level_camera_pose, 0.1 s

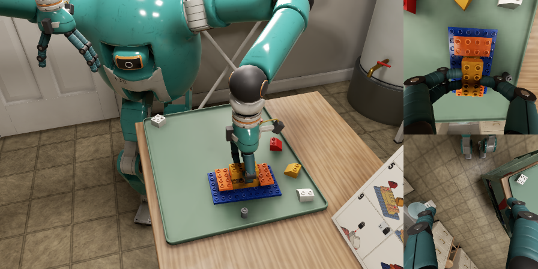R -362 448 835, 0 100 0, 99 0 -15, 126, tips 0 -75 146, 12 74 147, -12 74 147. L 77 604 584, 1 100 0, 14 0 -99, 26, tips 0 23 129, 12 -20 130, -12 -20 130. Base. Camera 658, -2 64 77, 100 3 0
R409612459500600500599500485126t500500500i500500500m500500500 L519651396501600500514500401026t500500500i500500500m500500500 B500500500

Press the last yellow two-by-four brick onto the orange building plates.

L520653396501600499514499401011t500485493i500512495m500513495
